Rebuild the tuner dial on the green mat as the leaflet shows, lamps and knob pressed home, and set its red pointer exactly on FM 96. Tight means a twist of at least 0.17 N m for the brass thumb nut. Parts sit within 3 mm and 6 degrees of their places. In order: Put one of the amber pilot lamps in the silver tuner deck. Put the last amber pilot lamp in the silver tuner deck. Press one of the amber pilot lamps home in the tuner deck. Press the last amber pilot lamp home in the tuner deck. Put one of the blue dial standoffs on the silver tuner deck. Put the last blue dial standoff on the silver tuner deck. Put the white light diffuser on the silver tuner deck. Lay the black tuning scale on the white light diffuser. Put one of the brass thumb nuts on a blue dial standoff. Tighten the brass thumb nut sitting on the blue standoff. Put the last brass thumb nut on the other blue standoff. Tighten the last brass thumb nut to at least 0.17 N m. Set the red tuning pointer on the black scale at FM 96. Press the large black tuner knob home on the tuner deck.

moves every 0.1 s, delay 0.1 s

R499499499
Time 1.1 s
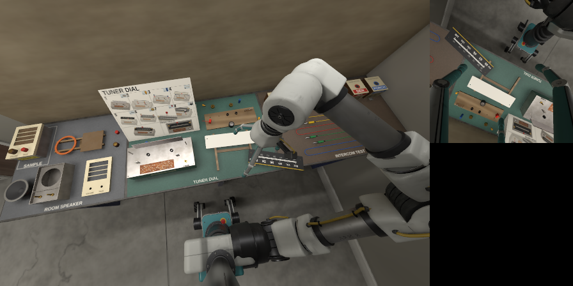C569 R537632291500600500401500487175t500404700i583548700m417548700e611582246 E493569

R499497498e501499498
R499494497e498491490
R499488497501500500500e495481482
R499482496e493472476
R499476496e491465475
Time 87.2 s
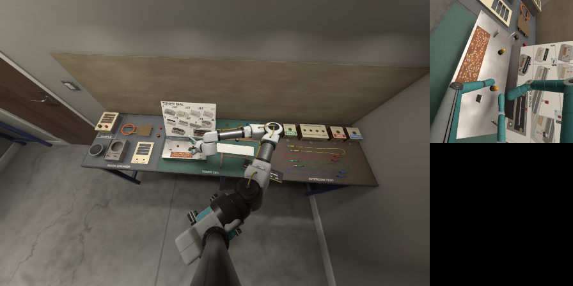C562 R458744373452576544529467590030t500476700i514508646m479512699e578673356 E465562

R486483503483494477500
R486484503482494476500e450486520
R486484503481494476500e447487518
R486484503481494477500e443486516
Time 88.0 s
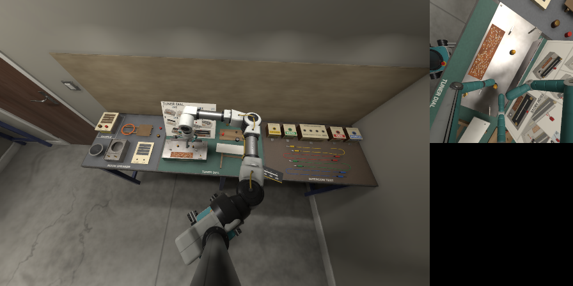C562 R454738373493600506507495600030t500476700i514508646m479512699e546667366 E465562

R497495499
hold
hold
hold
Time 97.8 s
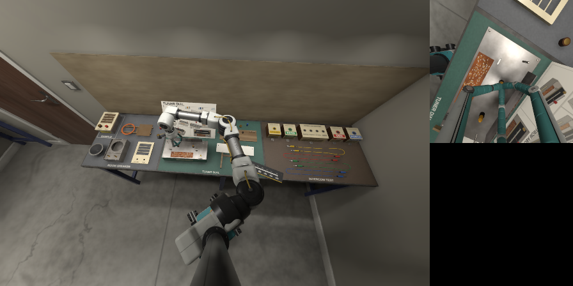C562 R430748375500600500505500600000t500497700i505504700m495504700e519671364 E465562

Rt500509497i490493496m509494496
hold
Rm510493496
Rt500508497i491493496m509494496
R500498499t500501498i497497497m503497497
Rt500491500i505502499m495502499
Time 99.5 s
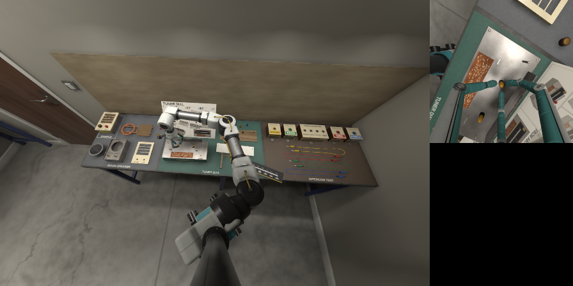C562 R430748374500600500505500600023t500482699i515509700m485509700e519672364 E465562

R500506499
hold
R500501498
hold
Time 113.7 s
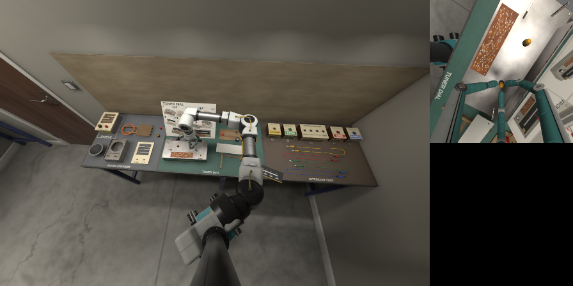C562 R460748373500600500505500600021t500484700i515508700m485509700e548671365 E465562

R492472504500505500500
R481475512499511500500
R467481522499520500500
R454488532498529500500
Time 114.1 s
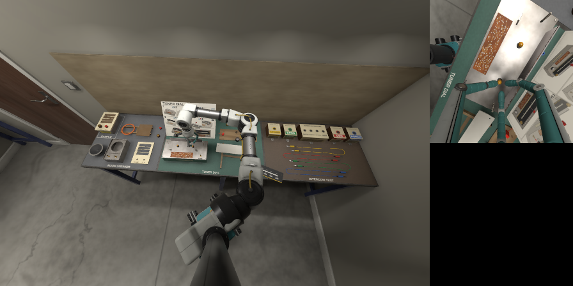C562 R456740375499600499512501599021t500484700i515508700m485509700e543668366 E465562

R443493539498536500500
R439500542498540500500
R441509541499542499500
R449523535499542499500t500499500
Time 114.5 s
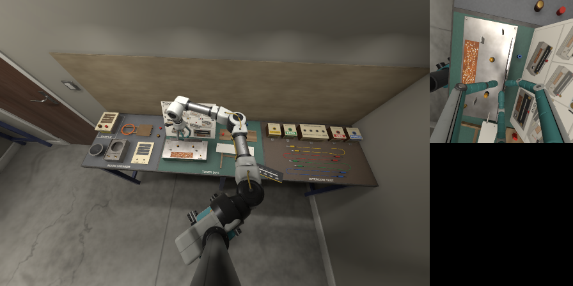C563 R439738387499600496548503588021t500484700i515508700m485509700e522668365 E465562

R461539527499541499500
R474550518500537499500
R485554511500530500500
R492548505500520500500
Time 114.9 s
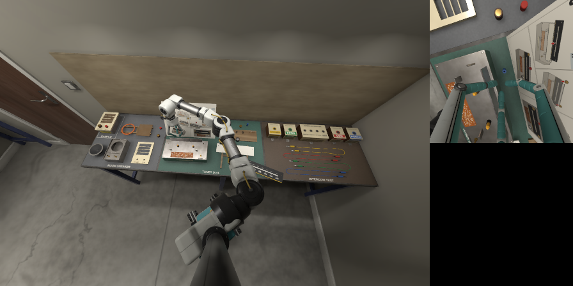C562 R428750396499600494580504559021t500483700i515508700m485509700e508673360 E465562

R497537502501512500500
R499525500
R500515499501502500500
R500508498
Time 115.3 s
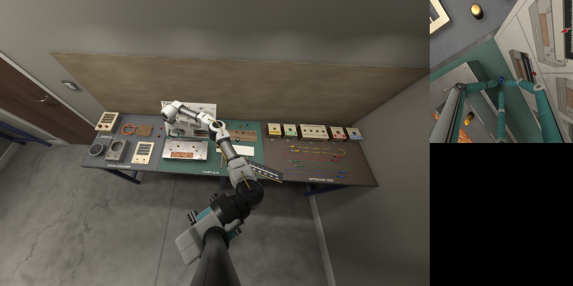C562 R426761397499600495588504548021t500483700i515508700m485509700e506678359 E465562

hold
hold
hold
R500499498
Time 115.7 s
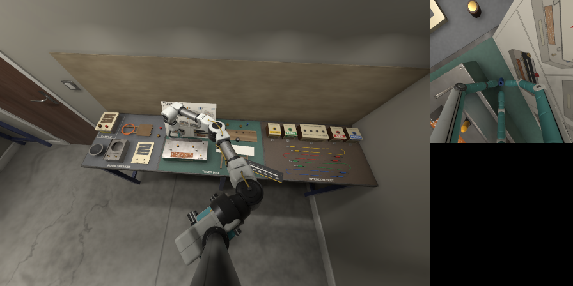C562 R426764397499600495588504547021t500483700i515508700m485509700e505679359 E465562

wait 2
R498501499
R496503499
R495507499500500499500
R496510500
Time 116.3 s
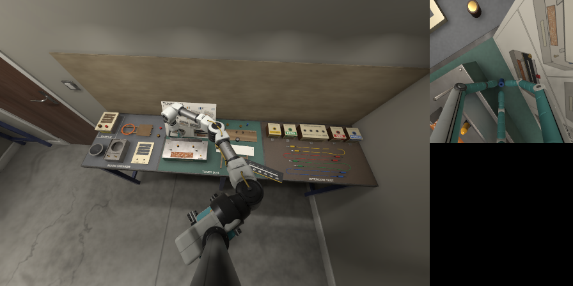C562 R425765397499600495588503547021t500483700i515508700m485509700e504679358 E465562

R498510499
R499508499
hold
hold
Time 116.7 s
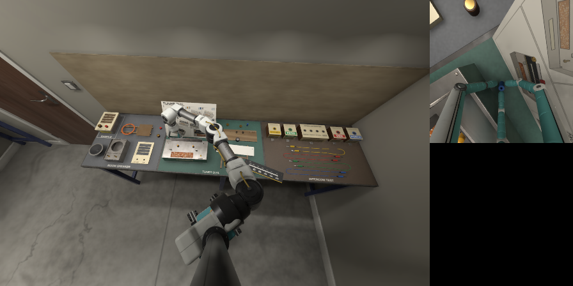C562 R425768398500600495588503547021t500483700i515508700m485509700e501680357 E465562

hold
hold
Rt500503500i497499500m503498500
Rt500506500i495498500m505497500
Ri495497500
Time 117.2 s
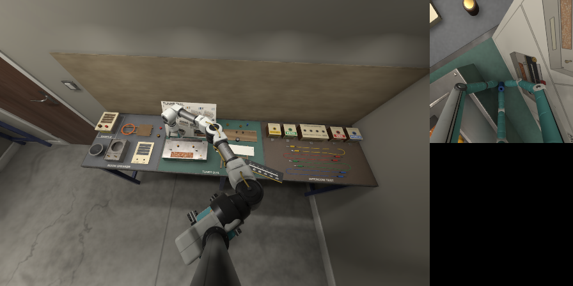C562 R425768398500600495588503547016t500486700i512507700m488507700e501681357 E465562

Rt500506500i495497500m505497500
Rt500501499i499499499m501499499
Rt500506498i493496497m507496497
Rt500510496i487493494m513493494
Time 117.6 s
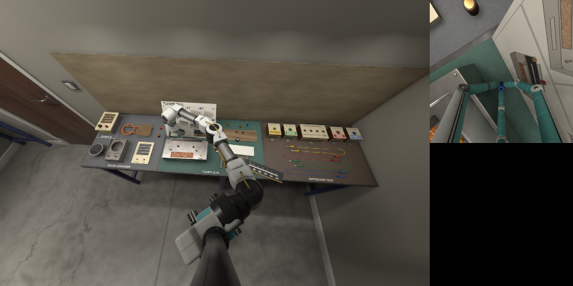C562 R425768398500600495588503547011t500488699i510506700m490506700e501681357 E465562

Rt500513495i484491493m516491493
hold
Ri485490494
Rm516491493
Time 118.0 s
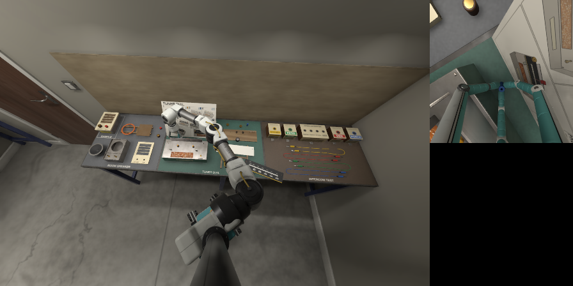C562 R425768398500600495588503547009t500490699i509506699m490506699e501681357 E465562

hold
hold
R500495498
R500490498
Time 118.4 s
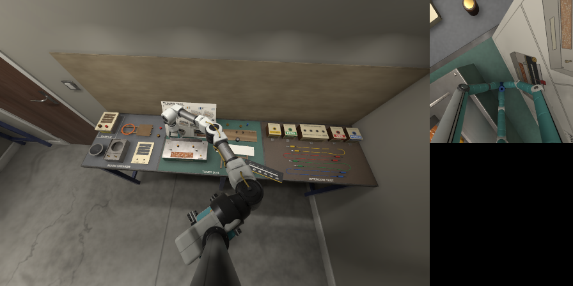C562 R425768398500600495588503547009t500490699i509506699m491506699e501681357 E465562

R500481498
R499471497
R497457495500499500500
R495444492500498500500
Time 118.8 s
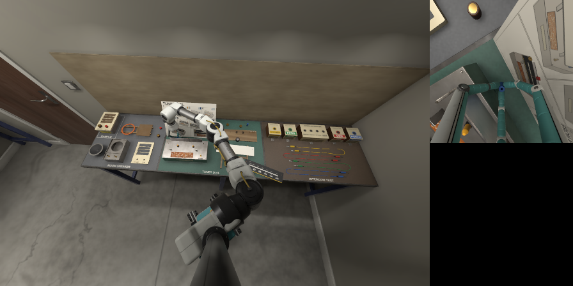C563 R424761397499600495588503547009t500490699i509506699m491506699e503677358 E465562

R491434488500497500500
R487430482500497500500
R480440473500496499500
R474456465500496499500
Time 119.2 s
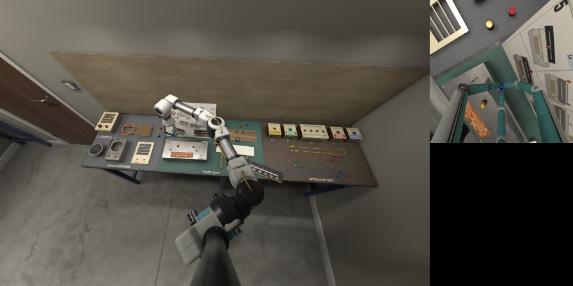C562 R421740393499600495586503550009t500490699i509506699m491506699e503667360 E465562

R471479461
R471496463500497500500
R479506472
R487509482t500510497i484490493
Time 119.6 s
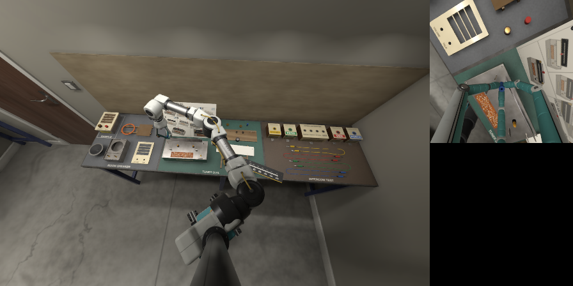C562 R412736382500600495585503553009t500490699i509506699m491506699e497666357 E465562

R495508491
R498506496
R500504498
R500502498
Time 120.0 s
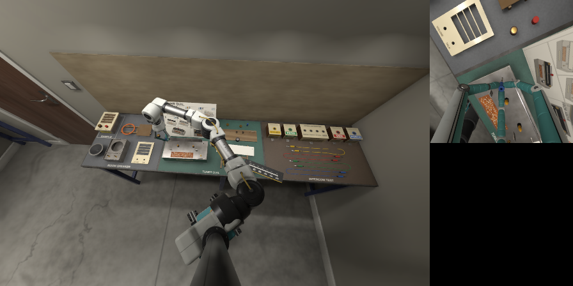C562 R411739380500600495584503554009t500490699i509506699m491505699e496667357 E465562

hold
hold
hold
R500499498501500500500
R499500498503500500500
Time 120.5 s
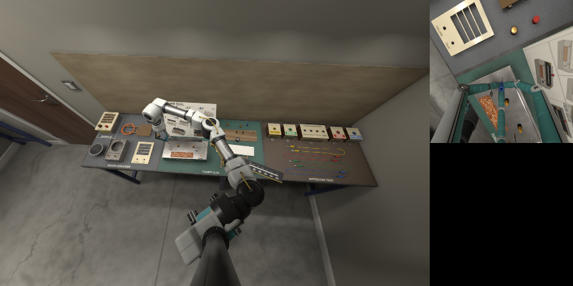C562 R411739380500600495584503554009t500490699i509506699m491505699e497667357 E465562

R499501498
R500501498
R500501498m516492494
R500501498
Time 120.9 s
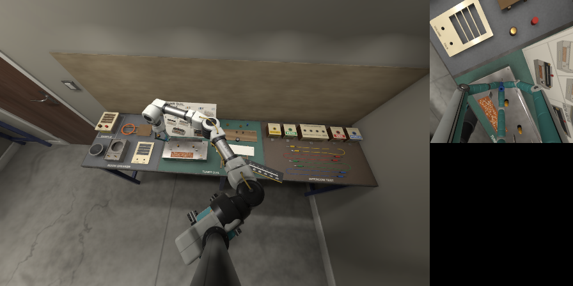C562 R411740380500600497584502554009t500490699i509506699m491506699e497667357 E465562

R500502498
R500502498
R500502498
R500502498
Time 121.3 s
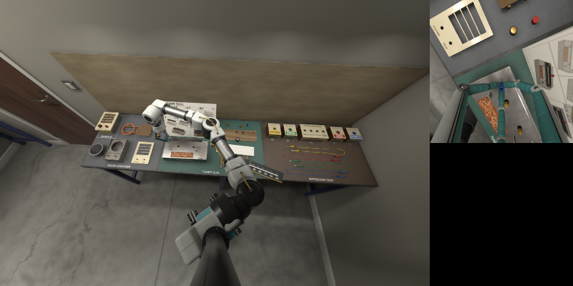C562 R411741380500600497584502554009t500490699i509506699m491506699e497668357 E465562

R500502498
R500502498
hold
R500500499
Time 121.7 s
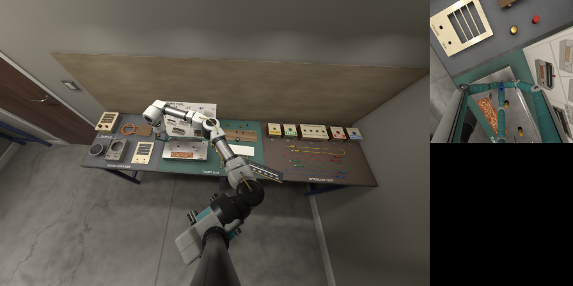C562 R411742380500600497584501554009t500490699i509506699m491506699e497668357 E465562

hold
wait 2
R500503498
R500507498
R500513498
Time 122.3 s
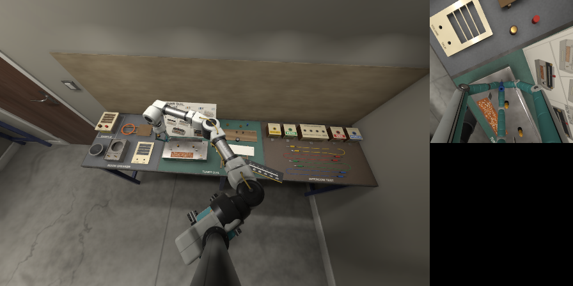C562 R411743380500600497584502554009t500490699i509506699m491506699e497669357 E465562

R500517498
R500518498
R500517498
R500513499
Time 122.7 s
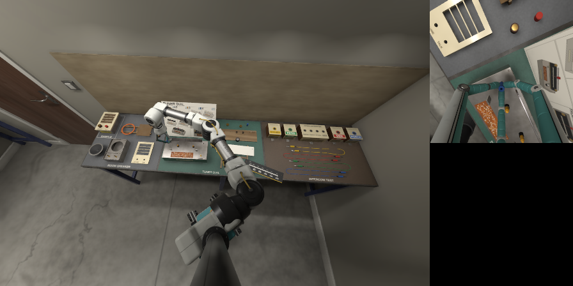C562 R411748380500600497584501554009t500490699i509506699m491506699e497672356 E465562

R500509499
hold
hold
hold
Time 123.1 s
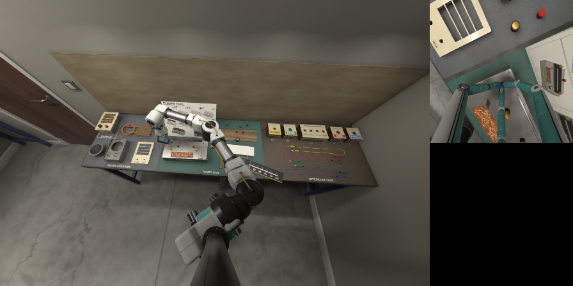C562 R411751380500600497584502554009t500490699i509506699m491506699e497673356 E465562

hold
hold
R500500498
hold
R501500498
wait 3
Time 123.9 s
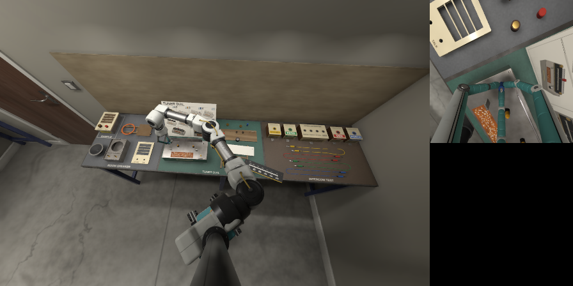C562 R411751380500600497584502554009t500490699i509506699m491506699e497673356 E465562

hold
Rt500505498i492495497m508496497
Rt500499500i500500501m500500501
Ri501500500m499500500
Rt500499500i501501500m499501500
Rt500498500i502501499m498501499
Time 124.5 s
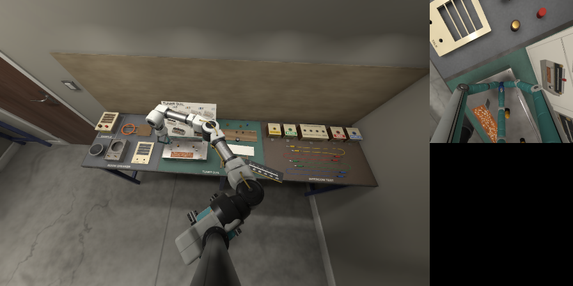C562 R411751380500600497584502554012t500488699i511506700m489506700e497673356 E465562

Rt500497500i502501500m498502500
Rt500495500i504502500m496502500
Rm496502500
hold
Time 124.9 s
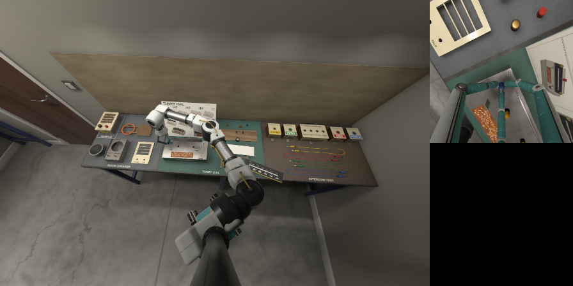C562 R411751380500600497584501554020t500484699i514508699m486508699e497673356 E465562

Rt500499500
R499497499
R500493499i501500500
R500487498
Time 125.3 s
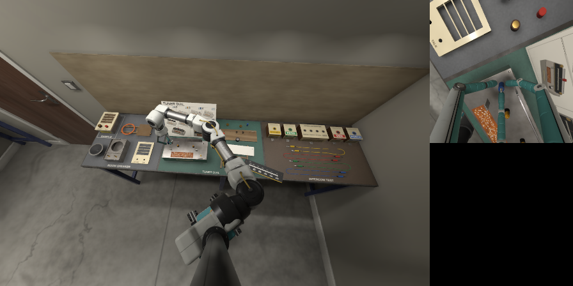C562 R411751380500600497584502554023t500482699i515509699m484509699e497673356 E465562

R501479498
R508472497
R518468497
R535468495501499499500
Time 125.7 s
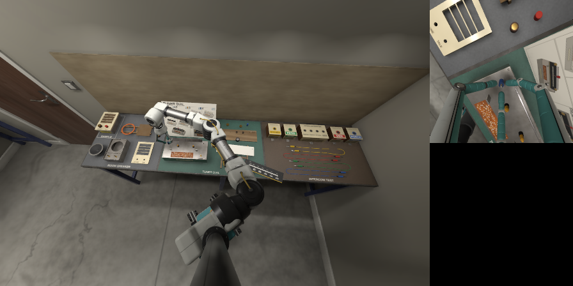C562 R413744380500600498584501554024t500482699i516509700m484509699e500669358 E465562

R554471494
R569475494501499498500
R578479497501499498500
R582484503501499498500
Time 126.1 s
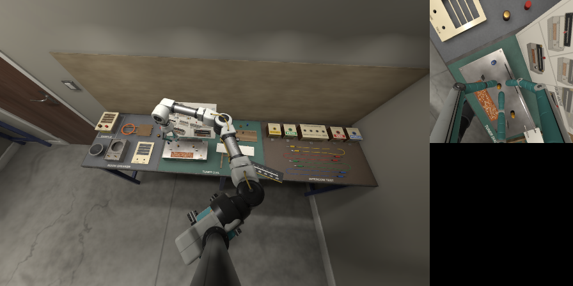C562 R432736379501600499584500555024t500482699i516509700m484509699e520666365 E465562

R584490510501499498500
R584494517501498498500
R584497521501498498500
R584498523501498498500
